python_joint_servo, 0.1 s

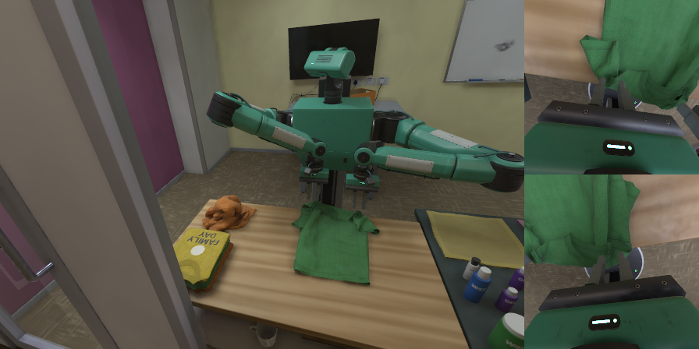R joints 116 15 -115 141 -93 64 -59, 316 -45 875, 12 0 -99, 1 -100 0, 24. L joints 86 41 -90 144 -99 92 -77, 344 131 876, 9 0 -100, 0 -100 0, 23. Torso joints 542. Base. Camera 1183 34 1458, -83 -28 -48, -28 96 -7
right.servo_j([2.025, 0.264, -1.999, 2.453, -1.624, 1.116, -1.021])
right.gripper.move(0.024)
left.servo_j([1.495, 0.711, -1.565, 2.509, -1.731, 1.612, -1.348])
left.gripper.move(0.023)
torso.move(0.542)
base.move(0.000, 0.000, 0.000)

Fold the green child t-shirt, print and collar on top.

right.servo_j([2.024, 0.261, -1.997, 2.454, -1.625, 1.119, -1.016])
right.gripper.move(0.036)
left.servo_j([1.495, 0.711, -1.564, 2.509, -1.729, 1.612, -1.341])
left.gripper.move(0.036)
